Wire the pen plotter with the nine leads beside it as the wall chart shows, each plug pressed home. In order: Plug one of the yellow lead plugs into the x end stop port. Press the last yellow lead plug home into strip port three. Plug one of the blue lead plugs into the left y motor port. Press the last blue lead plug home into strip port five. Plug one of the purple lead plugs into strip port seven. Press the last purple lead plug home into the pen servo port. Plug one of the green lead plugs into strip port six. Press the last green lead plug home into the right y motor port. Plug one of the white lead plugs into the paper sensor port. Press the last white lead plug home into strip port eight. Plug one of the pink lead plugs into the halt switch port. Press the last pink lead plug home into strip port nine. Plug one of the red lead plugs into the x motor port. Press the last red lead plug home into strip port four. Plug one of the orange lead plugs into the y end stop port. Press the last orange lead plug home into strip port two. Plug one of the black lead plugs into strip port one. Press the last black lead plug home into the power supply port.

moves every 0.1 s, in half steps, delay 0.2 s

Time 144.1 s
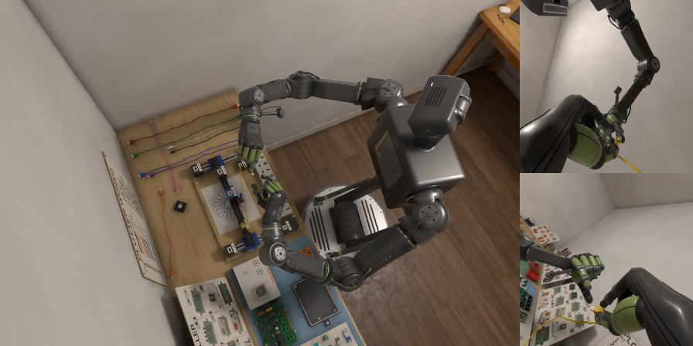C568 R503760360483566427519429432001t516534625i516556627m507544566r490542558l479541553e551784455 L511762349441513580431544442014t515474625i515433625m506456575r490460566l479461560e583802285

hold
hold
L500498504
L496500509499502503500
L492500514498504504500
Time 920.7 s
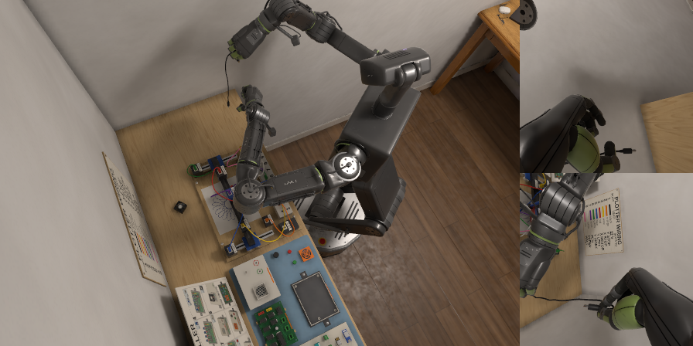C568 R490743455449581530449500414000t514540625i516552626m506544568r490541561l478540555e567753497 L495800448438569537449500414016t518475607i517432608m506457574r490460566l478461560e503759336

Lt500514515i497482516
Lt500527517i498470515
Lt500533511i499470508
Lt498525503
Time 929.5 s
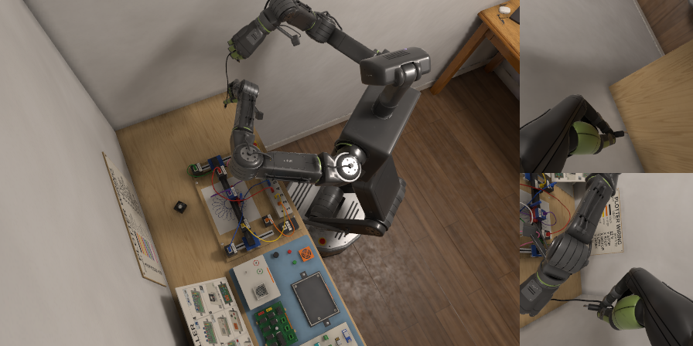C568 R490743454449581530449500414000t514540625i516552626m506544568r490541561l478540555e567753497 L479807453429570506454459421000t515458625i516447626m506457573r490460565l479461558e500748360

Li501508498m500500497
Lr500499498l500499499
hold
Lt500498499i500503499m500500501r500499501
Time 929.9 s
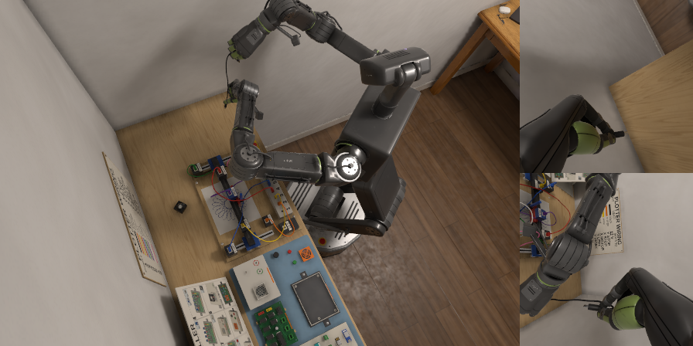C568 R490743454449581530449500414000t514540625i516552626m506544568r490541561l478540555e567753497 L479807453429570506454459421000t515458625i517447626m506457569r490460561l479461555e500748360

Lt500507500i499495500m500500504r500500503l500500502
Lt501513499i499489499m500500506r500501505
Lt501514499i499488499
Li499490499l500500502
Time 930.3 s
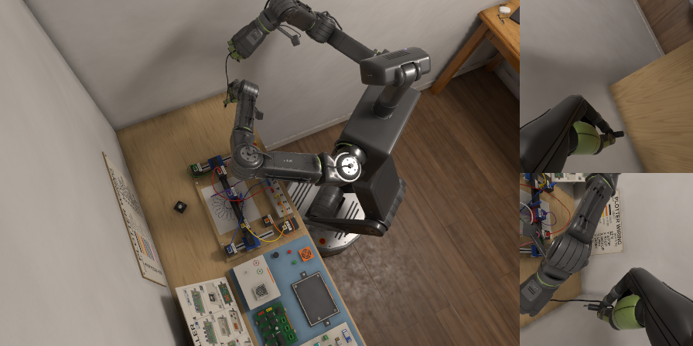C568 R490743454449581530449500414000t514540625i516552626m506544568r490541561l478540555e567753497 L479807453429570506454459421000t514459625i516446626m506457570r490459562l479460555e500748360

Lt500505500i500496500
Lt500501500i500499500
Ll500500501
hold
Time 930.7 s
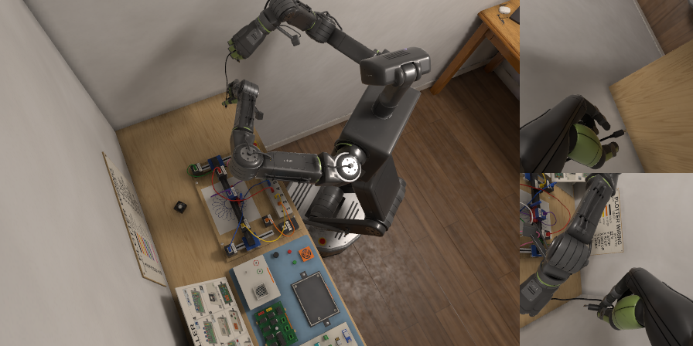C568 R490743454449581530449500414000t514540625i516552626m506544568r490541561l478540555e567753497 L479807453429570506454459421011t515472624i515435625m506457574r490460565l479460558e500748360

Ll500501501
hold
hold
hold
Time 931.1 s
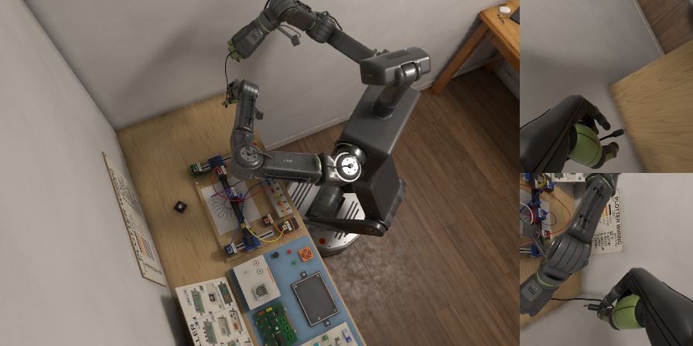C568 R490743454449581530449500414000t514540625i516552626m506544568r490541561l478540555e567753497 L479807453429570506454459421011t515472624i516435625m506457575r490460566l478460559e500748360

hold
L502498501
L499500502t500497500i500503500
Lt500496499m500500499
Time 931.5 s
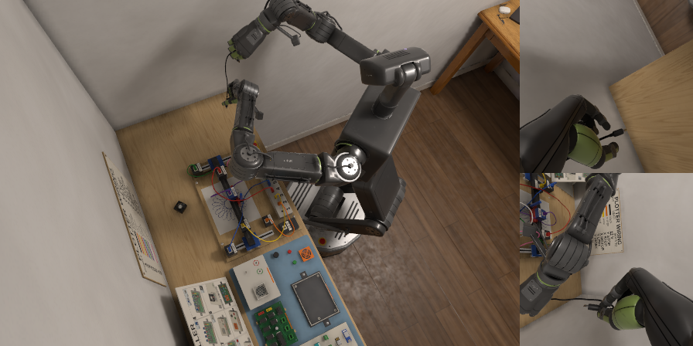C568 R490743454449581530449500414000t514540625i516552626m506544568r490541561l478540555e567753497 L479807453429570506454459421011t515472624i516435625m506457575r490460566l478461560e500748360

Lt500497500m500500499
Lt500497499i500502499
Lt500500501i500501500m500500501
Lt500498500i500503500m499500500
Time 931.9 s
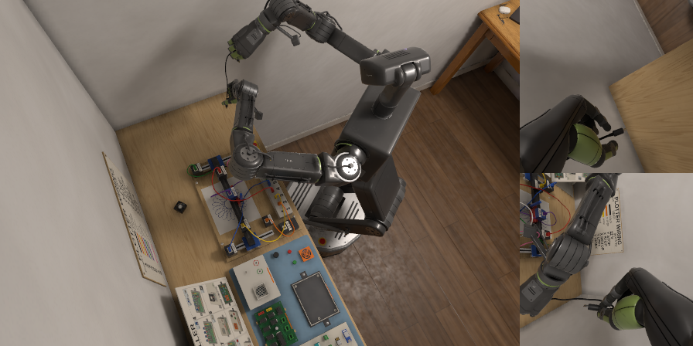C568 R490743454449581530449500414000t514540625i516552626m506544568r490541561l478540555e567753497 L479808454429570506454459421007t515469624i516437625m506457574r490460566l478461560e500748360

Lt500496499i500505499m500500497r500500497l501500497
Lt499500500i500499500m500499500r500500501l501500500
Lt499497501i500503501m500500501
Li500501501l500500502
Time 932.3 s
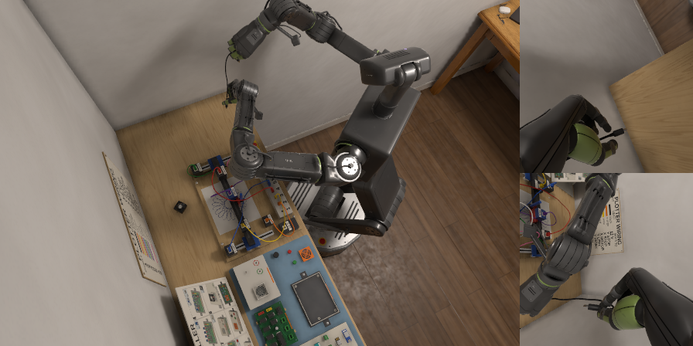C568 R490743454449581530449500414000t514540625i516552626m506544568r490541561l478540555e567753497 L479808454429570506454459421003t516467624i516440625m506457573r490460565l478461559e500748360

Lt500496500
Lt500494500i500506500
Lt500494499
Lt500495500i501505500
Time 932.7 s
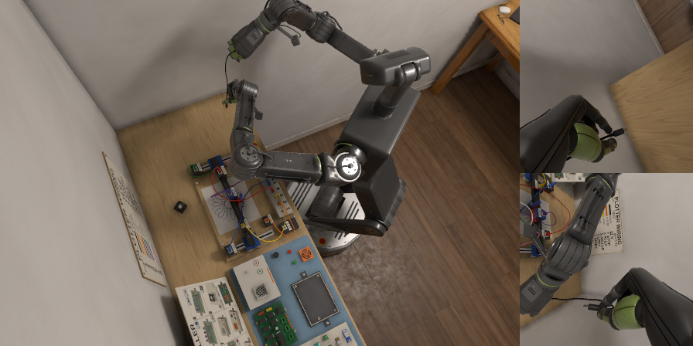C568 R490743454449581530449500414000t514540625i516552626m506544568r490541561l478540555e567753497 L479808454429570506454459421000t515464625i516442625m506457574r490460566l479461560e500748360

Lt500494500i501507499
hold
Lt500494499i501507498
Li501504499
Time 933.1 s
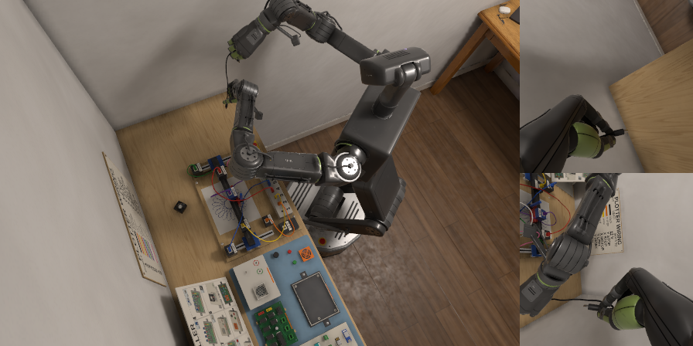C568 R490743454449581530449500414000t514540625i516552626m506544568r490541561l478540555e567753497 L479808454429570506454459421000t515460625i516446626m506457574r490460566l479461560e500748360

Lt501493497i501507498m500500498r500499498l500500498
Lm500500497r500500497
Li501506498r500500498
Lt500497498i500502499m500500499
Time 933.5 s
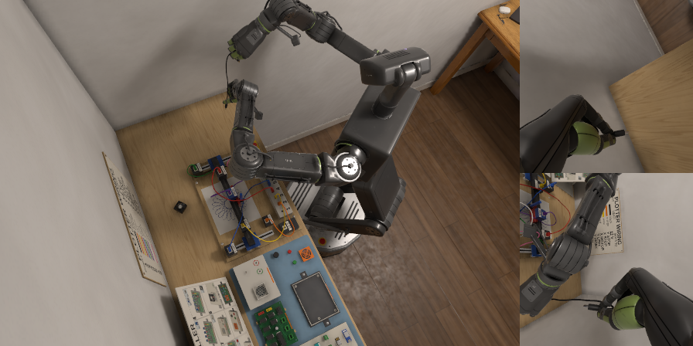C568 R490743454449581530449500414000t514540625i516552626m506544568r490541561l478540555e567753497 L479808454429570506454459421000t515459625i517448626m506457574r490460566l479461560e500748360

Lt500504499i499493500m500500502r500500501l500500501
Lt500508499i498487500m500500503r500500502l500500502
Lt500509500i498485501
Lt500507500i499491500
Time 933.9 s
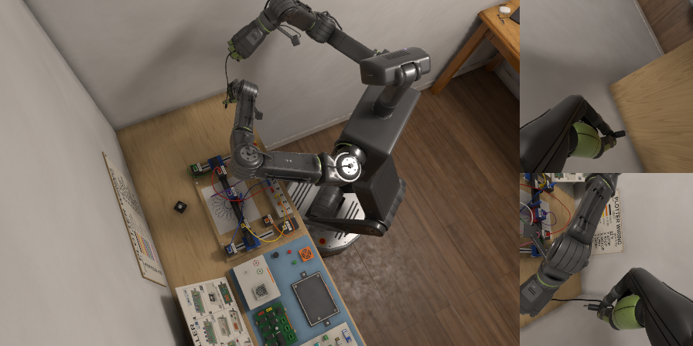C568 R490743454449581530449500414000t514540625i516552626m506544568r490541561l478540555e567753497 L479808454429570506454459421000t515461625i517449625m506457572r491460564l479461558e500748360

hold
hold
hold
hold
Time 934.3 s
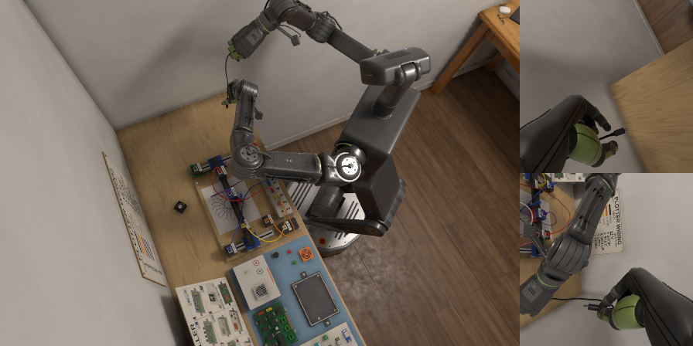C568 R490743454449581530449500414000t514540625i516552626m506544568r490541561l478540555e567753497 L479808454429570506454459421008t515470624i515437626m506456575r491460566l478461560e500748360

hold
hold
hold
hold
